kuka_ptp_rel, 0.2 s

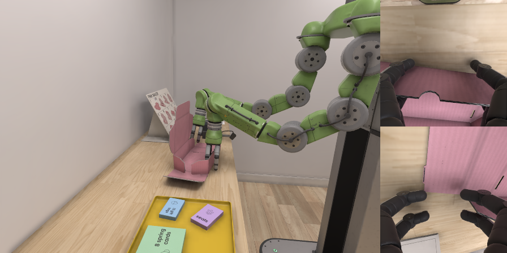R joints 11 11 39 55 153 122 38, 604 -234 17, 17 23 -96, -5 97 22, 47, tips 18 -31 131, 18 32 131, -18 34 131, -18 -31 130. L joints -24 6 36 71 121 146 52, 502 15 17, 2 0 -100, 6 100 0, 88, tips 19 50 147, 18 -54 146, -18 -50 147, -18 48 147. Torso joints 666. Base. Camera 500 915 418, 11 -96 -26, -99 -12 1

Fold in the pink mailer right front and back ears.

R: PTP_REL {A1 1.22, A2 2.68, A3 -0.75, A4 -2.19, A5 -1.66, A6 0.65, A7 0.73}
R: GRIP(46.9)
L: PTP_REL {A1 0.06, A2 0.03, A3 -0.04, A4 -0.01, A5 0.07, A6 -0.05, A7 -0.01}
L: GRIP(82.9)
L: SET_index({index_x 0.0, index_y 1.6, index_z -0.2})
L: SET_ring({ring_x 0.0, ring_y 1.1, ring_z -0.9})
